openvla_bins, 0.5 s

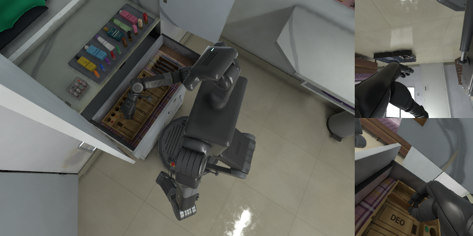R -286 -10 1206, -9 46 88, -50 75 -44, 1, tips 15 39 124, 23 55 125, 6 54 124, -10 43 56, -22 41 51. L 117 451 1202, 96 3 -29, -16 -78 -61, 96, tips 15 12 123, 21 -106 124, 4 -106 125, -13 -107 122, -28 -104 102. Base. Camera 1815, 7 -29 -95

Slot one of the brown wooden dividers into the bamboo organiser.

121 142 129 127 127 128 1 128 128 128 128 128 128 128 128 128 128 128 128 128 128 128 128 128 128 128 128 128 255 128 128 128 128 128 128 128 128 128 128 128 128 128 128 128 128 128 128
